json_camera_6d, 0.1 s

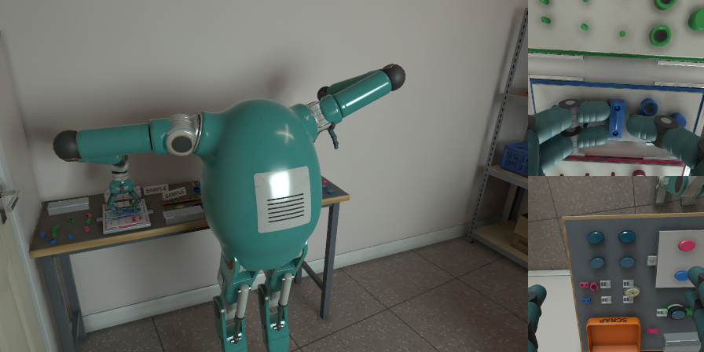R 260 -125 1653, -1 92 38, -92 15 -37, 126, tips 0 -75 146, 12 74 147, -12 74 147. L -559 144 1490, -2 92 38, 92 -13 36, 13, tips 0 17 130, 12 -13 130, -12 -14 130. Base. Camera 722, 1 -93 -38
{"right": {"position": [0.260, -0.125, 1.653], "rotation": [0.401, 0.351, -0.846, -0.916, 0.148, -0.373], "gripper": 0.126, "thumb": [0.000, -0.075, 0.146], "index": [0.012, 0.074, 0.147], "middle": [-0.012, 0.074, 0.147]}, "left": {"position": [-0.559, 0.144, 1.490], "rotation": [-0.382, -0.359, 0.851, 0.924, -0.125, 0.362], "gripper": 0.013, "thumb": [0.000, 0.017, 0.130], "index": [0.012, -0.013, 0.130], "middle": [-0.012, -0.014, 0.130]}, "base": [0.000, 0.000, 0.000]}

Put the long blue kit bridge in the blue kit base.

{"right": {"position": [0.259, -0.125, 1.653], "rotation": [0.401, 0.351, -0.846, -0.916, 0.148, -0.373], "gripper": 0.126, "thumb": [0.000, -0.075, 0.146], "index": [0.012, 0.074, 0.147], "middle": [-0.012, 0.074, 0.147]}, "left": {"position": [-0.559, 0.143, 1.488], "rotation": [-0.383, -0.359, 0.851, 0.924, -0.126, 0.362], "gripper": 0.015, "thumb": [0.000, 0.017, 0.129], "index": [0.012, -0.016, 0.131], "middle": [-0.012, -0.015, 0.130]}, "base": [0.000, 0.000, 0.000]}
